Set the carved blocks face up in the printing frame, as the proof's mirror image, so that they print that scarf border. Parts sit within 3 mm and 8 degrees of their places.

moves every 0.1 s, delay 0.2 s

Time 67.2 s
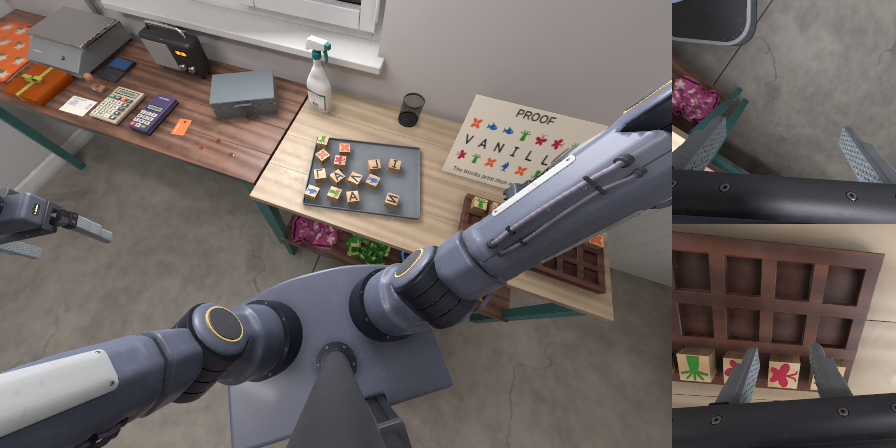C564 R620660329500600500402500520048e584540297 L381606293500600500403500477110e426529232 E486566

R434500514500495500500
R432501514500495500500
R433501514500495501500
R432500514500495501500e490500513
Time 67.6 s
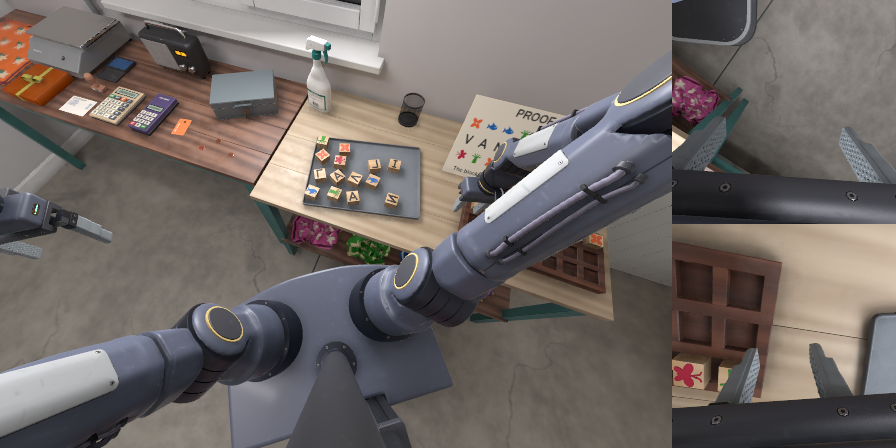C564 R592660335501600500401501512048e577536296 L381606293500600500403500477110e426529232 E486566

R433500514500495501500
R433500514500495501500
R432501513500494501500
R434500513500495500500
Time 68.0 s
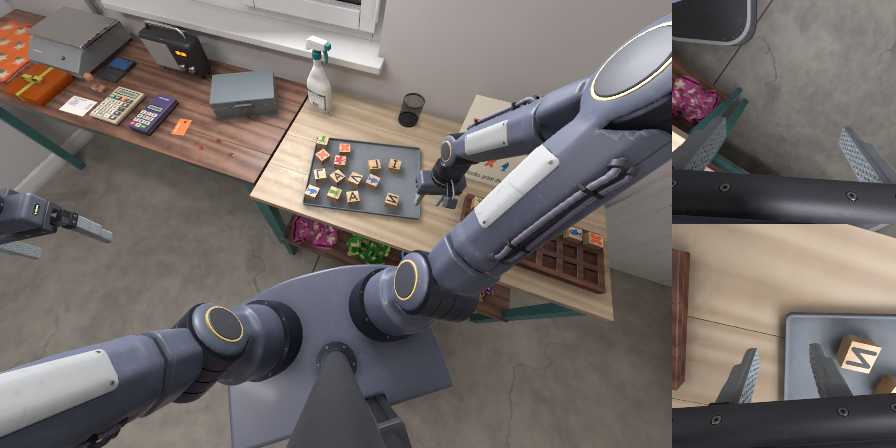C564 R562661343500600500400500504048e570536304 L381606293500600500403500477110e426529232 E486566

R432500514500495500500
R435501514500495501500
R442504512500495501500
R452507509500496501500
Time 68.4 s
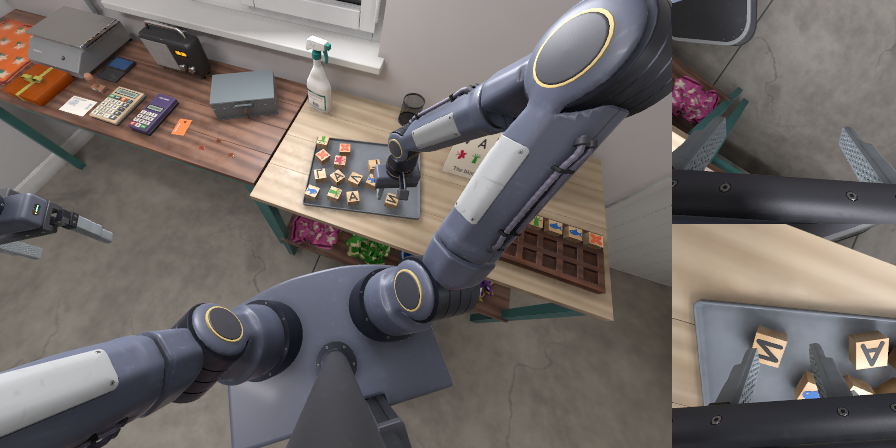C564 R535661349501600500400501496048e559538315 L381607293500600500403500477110e427529231 E486566

R467510506501497501500
R480511504501498501500
R490507502
hold
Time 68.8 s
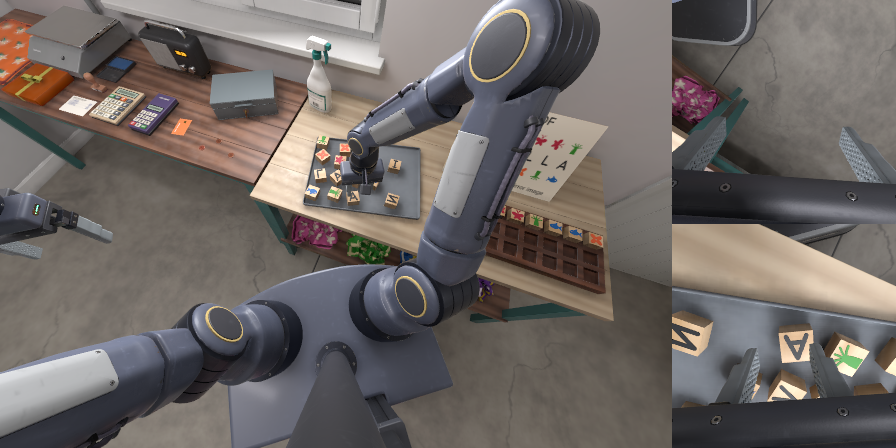C564 R517664353500600500400500491048e549542322 L381607293500600500403500477110e427529231 E486566

R500500500500500500500
hold
hold
R501499499
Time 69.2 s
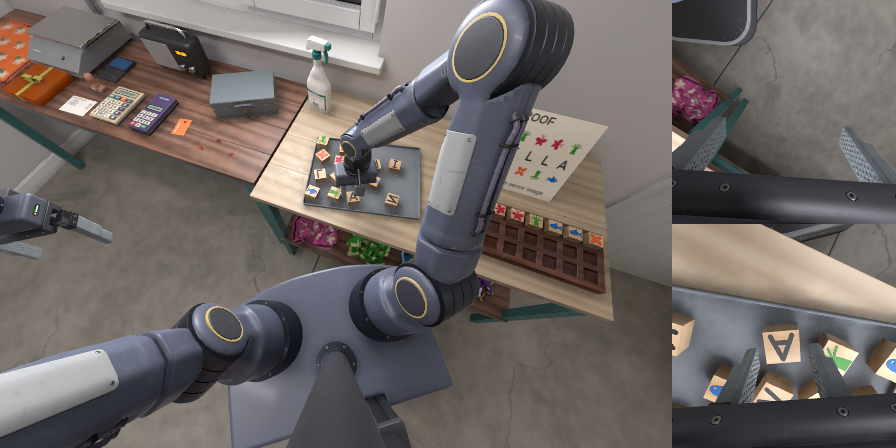C564 R515666353500600500400500490048e548543323 L381607293500600500403500477110e427529231 E486566

hold
R502499499
R502500499
R502500499
hold
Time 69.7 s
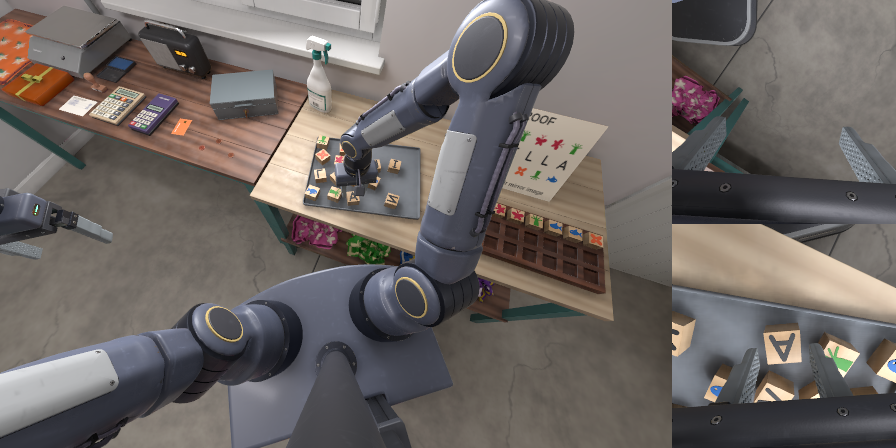C564 R516666353500600500400500490048e548543323 L381607293500600500403500477110e427529231 E486566

hold
hold
R500510499
R500519499
R500518499
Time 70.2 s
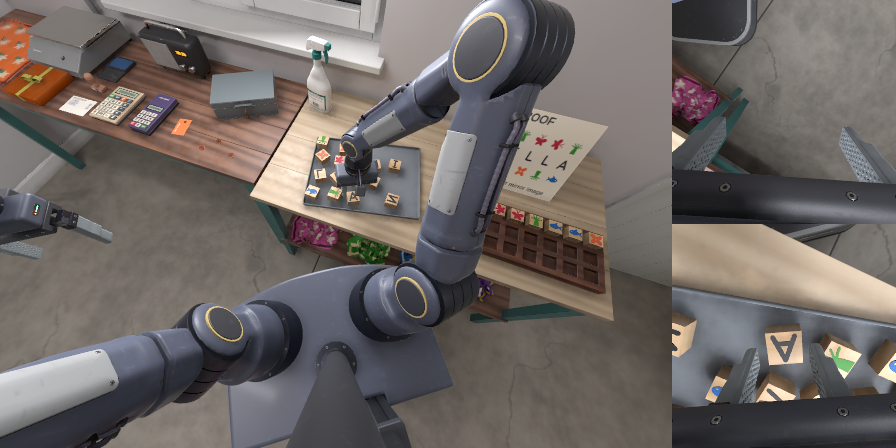C564 R516666353500600500400500490048e548543323 L381607293500600500403500477110e427529231 E486566

R501509500500500500483
R501503499
hold
hold
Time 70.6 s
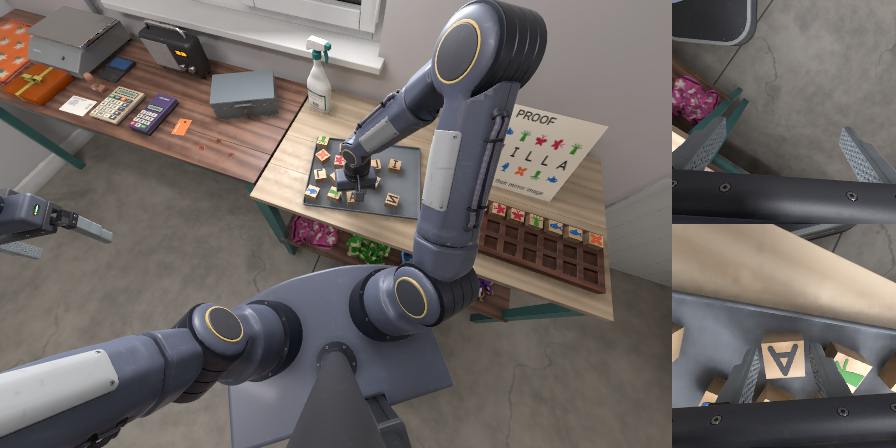C564 R516672353500600500400500490048e545546327 L381607293500600500403500477110e427529231 E486566

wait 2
R500497500501500500493
R500489500
R501479499
R502472499
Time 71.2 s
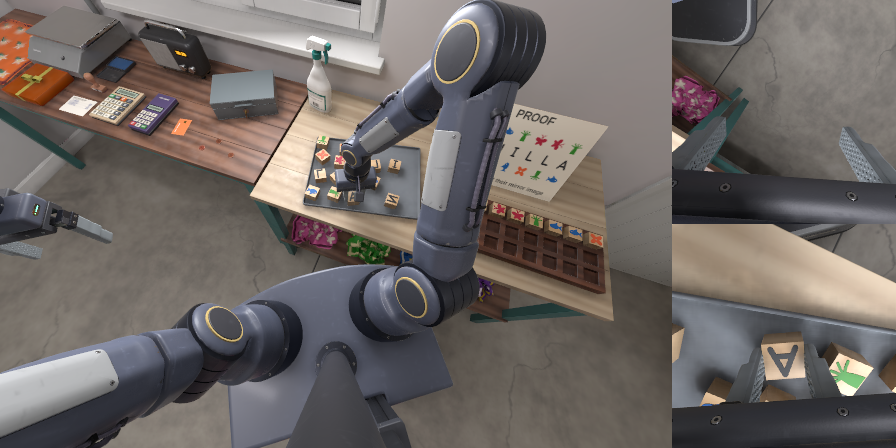C564 R516672353500600500400500490036e545546327 L381607293500600500403500477110e427529231 E486566

R505471498
R515477496499502500500
R528485494499505500500
R542492491500507500500
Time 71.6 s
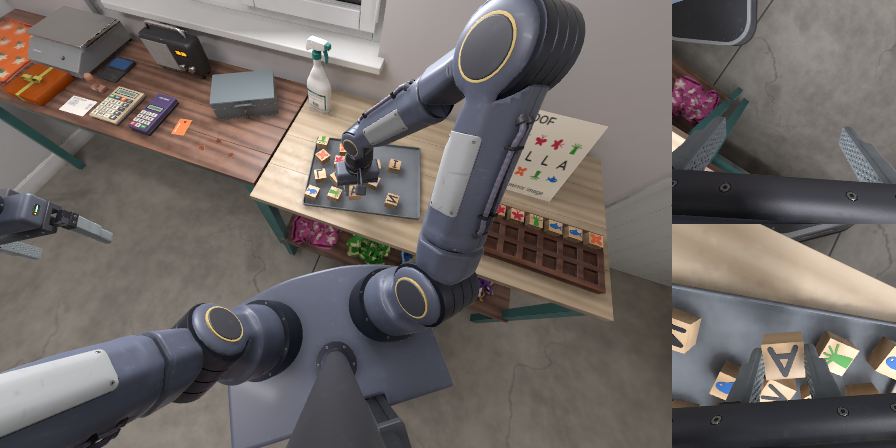C564 R517661353500600501400500490036e552539318 L381607293500600500403500477110e427529231 E486566

R552497489500509500500
R558499487500509500500
R563500486500509500500
R565500485500509500500
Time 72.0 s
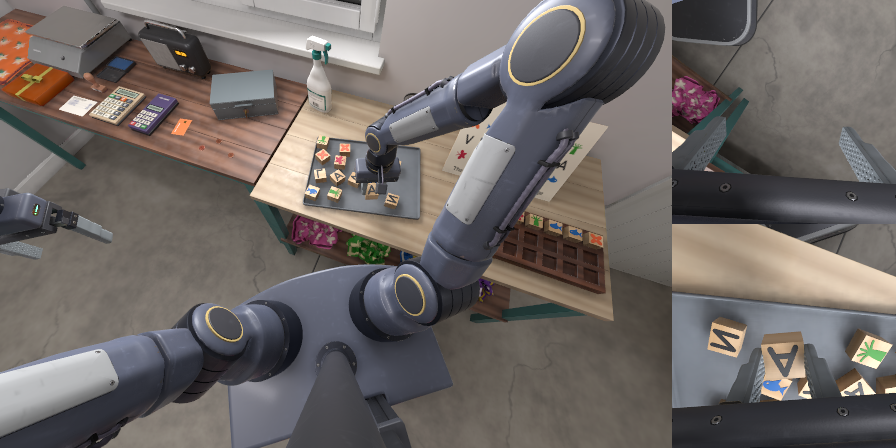C564 R534659349500600500400500501036e562536310 L381607293500600500403500477110e427529232 E486566

R565500485500510500500
R564499486500510499500
R565499486500509499500
R564499486500509499500
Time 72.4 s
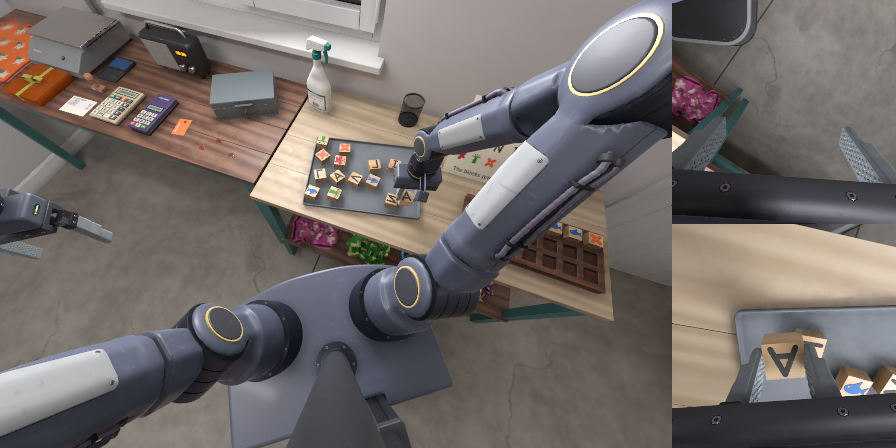C564 R560659343499600500401499514036e571535300 L381607293500600500403500477110e426529232 E486566

R564500485500509500500
R564500486500509500500
R563500486500509499500
R554502488500508499500
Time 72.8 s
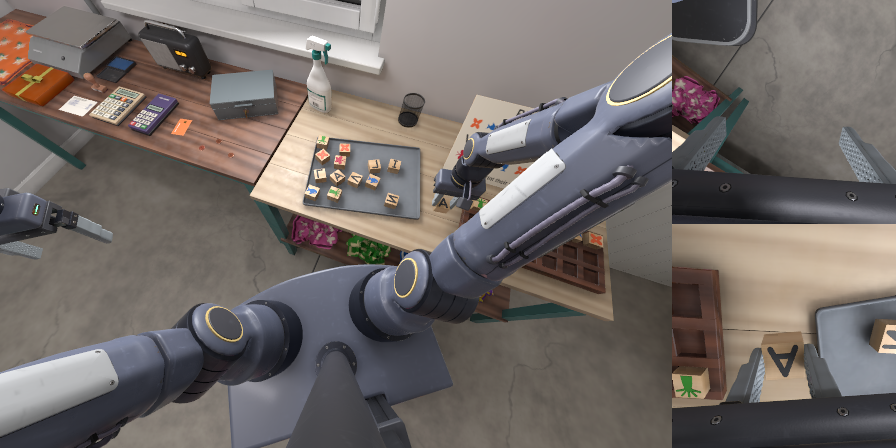C564 R586659337499600500404499527036e576535295 L381606293500600500403500477110e426529232 E486566

R543504490500507499500
R528507494500505500500
R518509496500503500500
R508506498
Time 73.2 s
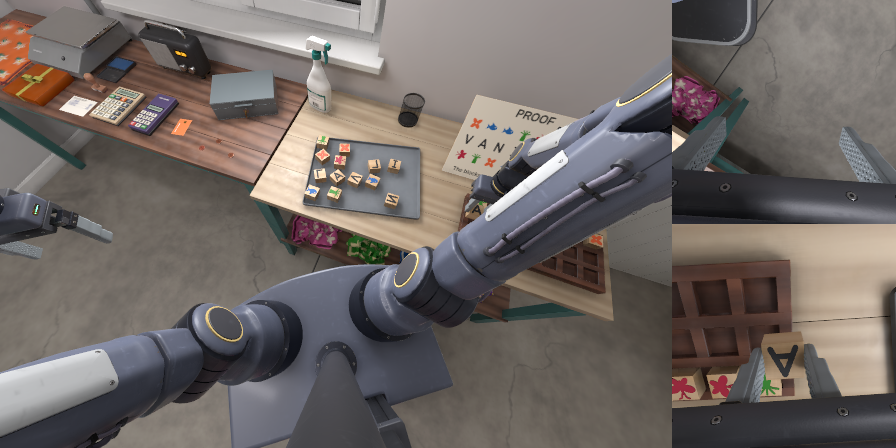C564 R606660332500600500407500537036e580537297 L381606293500600500403500477110e426529232 E486566

hold
hold
hold
hold
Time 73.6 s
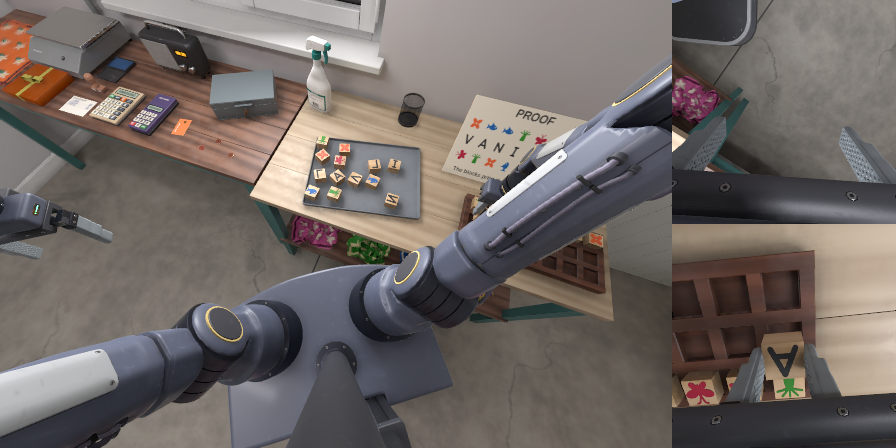C564 R609662331500600500408500539036e581539298 L381606293500600500403500477110e426529232 E486566

R499500499
R498500500
hold
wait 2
R500506499
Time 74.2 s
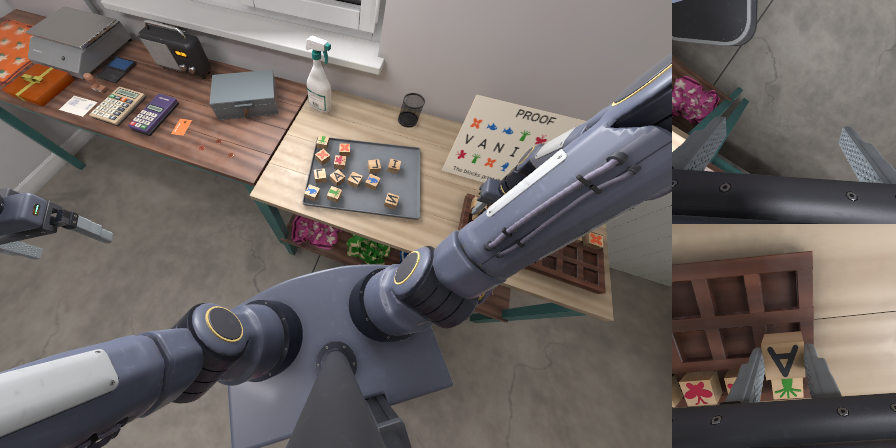C564 R609662332500600500408500539036e581539298 L381606293500600500403500477110e426529232 E486566

R500513499
R499515499
R499511499
R500508499
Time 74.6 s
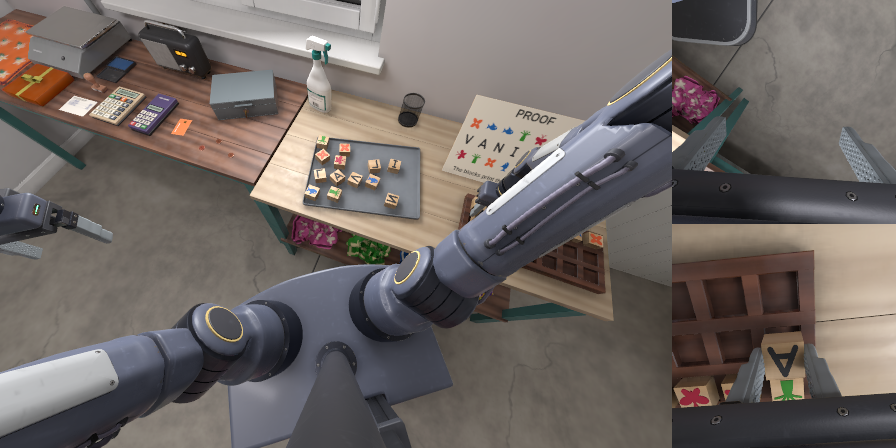C564 R609667331499600500408500539036e583541301 L381606293500600500403500477110e426529232 E486566

R500508499
R500507500
R500504500500500500510
R500502499500500500506
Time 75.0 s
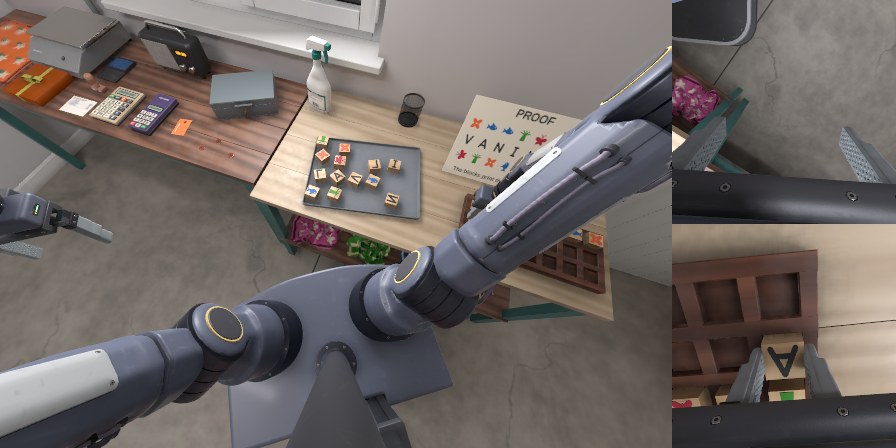C564 R609670331500600500408500539036e584542303 L381606293500600500403500477110e426529232 E486566

hold
hold
R500498500
R500489500
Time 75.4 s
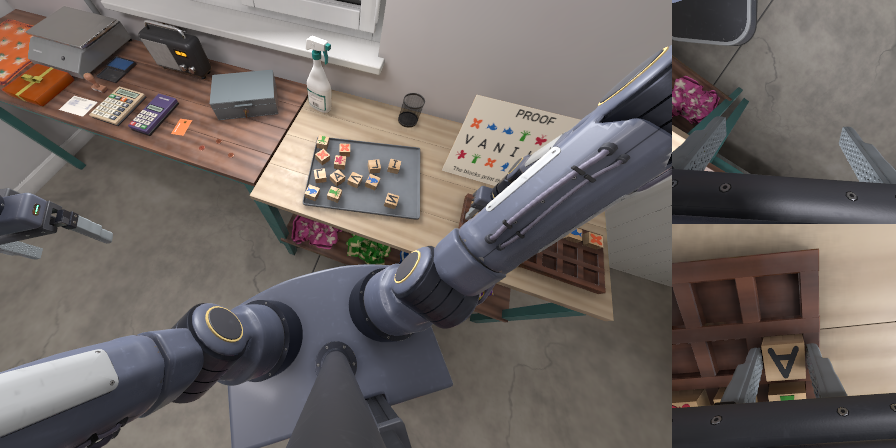C564 R609671331500600500408500539042e585543304 L381606293500600500403500477110e426529232 E486566

R499480500
R496476502
R490478506500499500507
R479484514500497500500
